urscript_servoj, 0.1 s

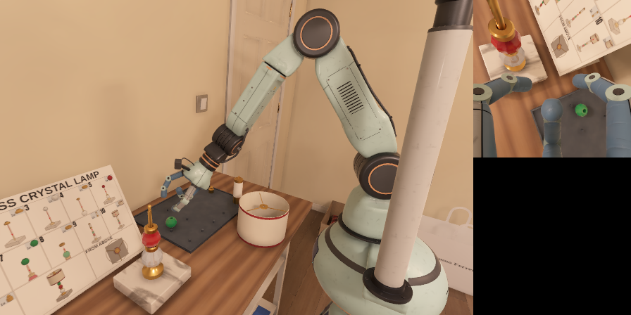R joints -16 25 122 105 20 -36, 498 230 197, 42 47 -78, 68 -73 -8, 49, tips 0 -37 139, 34 19 146, 18 -10 95. Torso joints 321. Base. Camera 13 726 612, 46 -81 -35, -86 -51 7
servoj([-0.2723, 0.4428, 2.1307, 1.8262, 0.3485, -0.6279])
rq_move(167)
set_thumb([0.000, -0.037, 0.139])
set_index([0.034, 0.019, 0.146])
set_middle([0.018, -0.010, 0.095])
set_torso([0.321])
set_base([0.000, 0.000, 0.0000])

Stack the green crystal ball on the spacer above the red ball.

servoj([-0.2137, 0.5319, 2.0848, 1.9972, 0.3548, -0.7391])
